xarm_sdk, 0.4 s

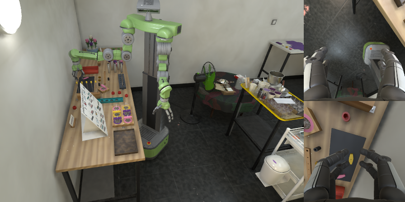R 435 -546 151, 0 1 -100, 91 -42 0, 26, tips 18 -21 147, 18 21 147, -18 21 147, -18 -21 147. L 397 428 143, 0 0 -100, 0 -100 0, 126, tips 18 74 147, 18 -74 147, -18 -74 147, -18 74 147. Base. Camera 1407 1015 1122, -67 -46 -58, -59 81 4
right.set_servo_cartesian([434.8, -545.5, 150.6, -179.8, -0.3, 65.1])
right.set_gripper_position(172)
right.move_thumb(18.5, -20.8, 146.9)
right.move_index(18.4, 20.7, 146.8)
right.move_middle(-18.4, 20.9, 147.0)
right.move_ring(-18.4, -20.8, 147.0)
left.set_servo_cartesian([396.7, 427.8, 143.4, -179.8, -0.1, 0.0])
left.set_gripper_position(850)
left.move_thumb(18.4, 74.0, 146.6)
left.move_index(18.4, -74.1, 146.5)
left.move_middle(-18.4, -74.1, 146.5)
left.move_ring(-18.4, 74.1, 146.5)
base.move(0.0, 0.0, 0.0)

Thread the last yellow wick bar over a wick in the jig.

right.set_servo_cartesian([392.1, -599.7, 97.3, -180.0, 0.1, 58.2])
right.set_gripper_position(173)
right.move_thumb(18.5, -21.6, 146.9)
right.move_index(18.4, 20.8, 146.7)
right.move_middle(-18.4, 21.0, 146.9)
right.move_ring(-18.4, -20.2, 147.0)
left.set_servo_cartesian([396.7, 427.8, 143.5, -179.8, -0.1, 0.0])
base.move(0.1, 0.2, 0.0)
